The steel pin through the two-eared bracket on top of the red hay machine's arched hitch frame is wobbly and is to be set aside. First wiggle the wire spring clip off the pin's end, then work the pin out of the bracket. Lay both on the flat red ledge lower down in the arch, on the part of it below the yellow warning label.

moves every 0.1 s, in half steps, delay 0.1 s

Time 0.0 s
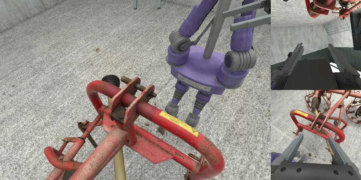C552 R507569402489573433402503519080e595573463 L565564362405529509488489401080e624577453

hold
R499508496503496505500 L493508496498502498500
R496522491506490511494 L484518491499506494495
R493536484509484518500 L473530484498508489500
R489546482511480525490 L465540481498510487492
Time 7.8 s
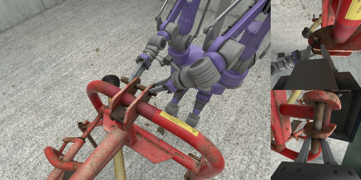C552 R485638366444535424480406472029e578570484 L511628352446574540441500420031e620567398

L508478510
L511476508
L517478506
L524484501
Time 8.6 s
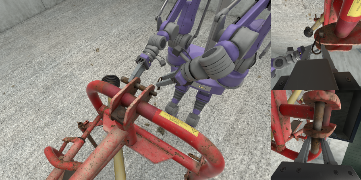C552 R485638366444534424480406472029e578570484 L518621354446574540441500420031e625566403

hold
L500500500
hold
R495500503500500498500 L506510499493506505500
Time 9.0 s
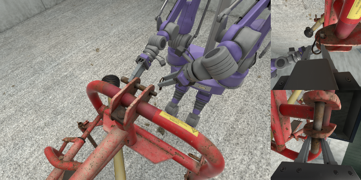C552 R485638366444534424480406472029e578570484 L519621353446574540441500420031e625566403

R487500512505500495500 L515528497478516516500
R480500516507500493500 L525548497464528527500
R476498518509500494500 L533562499450536533500
R476498518509500494500 L535568497445542538500
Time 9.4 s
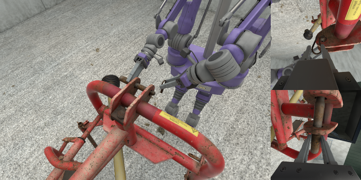C552 R482638368446539426477408469029e579570483 L522627353442573535433482428031e628566406

R478496518507500493500 L532570494443544539500
R478496518507500493500 L524570491443544537500
R478496518507500493500 L517572487442544535500
R478496516505502495500 L508574481439544530500
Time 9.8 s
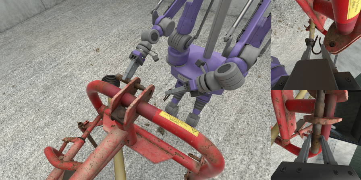C552 R477638372448548429472412461029e582570479 L529643351430567525429435474031e632566412

R478496516503500495500 L499578477434544521500
R478498518505500495500 L491582472432544515500
R478498518505500495500 L482584468430544514500
R478498516505500495500 L476582467430542514500
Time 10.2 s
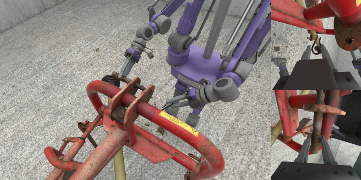C552 R472638376450552431469415458029e582569476 L529658347426565518439425524031e627566406

R478496518503500495500 L475580464432542515500
R478496518503502496500 L473578464432542515500
R478498518505502497500 L471574463432544515500
R478498516505500497500 L467570461434542513500
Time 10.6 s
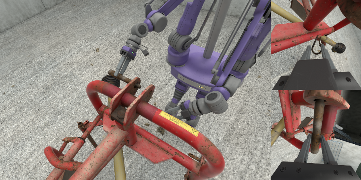C552 R467638380451557434466418454029e581568471 L522678338422562507466449579031e612571386

R478498516503500496500 L464566456441538510500
R478498518503500495500 L459564449454530505500
R480496518503500495500 L453564441467524500500
R478496518503502496500 L446562434476520495500
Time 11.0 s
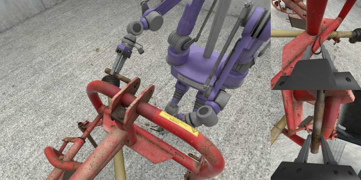C552 R462638383454561436464421450029e578568468 L514692328420560504492483598031e600582371

R478498518505502497500 L443556429478518496500
R485498513 L448548434481516494500
R494496507500500498500 L456540446487514493500
R500496502 L469530461491512494500
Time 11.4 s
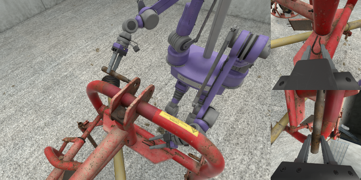C552 R458638386454564438462423448029e577567466 L503703315422563505504496600031e593592362

L479522475497508495500
L489512485498504498500
hold
L500500500
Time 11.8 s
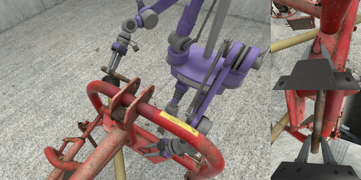C552 R458638386455564439462424448029e576567466 L498708309425566508511500599031e589599358

hold
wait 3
R502494500
hold
R502494500
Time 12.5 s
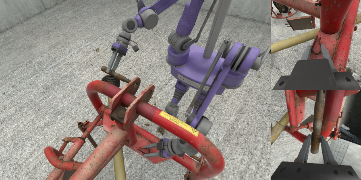C552 R458638386455564438462424448029e576567466 L498708309425566508511500599031e589599358

hold
hold
L500500500500500500511
hold
hold
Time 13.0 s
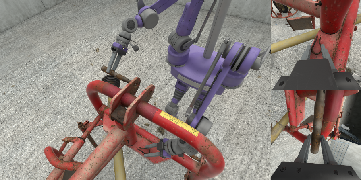C552 R458638386455564438462424448029e577567466 L498708309425566508511500599037e589599358

hold
R505500505 L504498501500500500503
R516512520 L515490505501494504500
R534526535 L533482511500486508503
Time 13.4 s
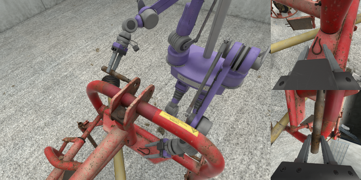C552 R458638387455564438462423448029e577567466 L498708309425566508510500599045e589599358

R553542550 L552470525500484510500
R565552552 L568462538500488508503
R574560529498500500500 L574460548501492504500
R578562498498500500500 L576458550502492502503
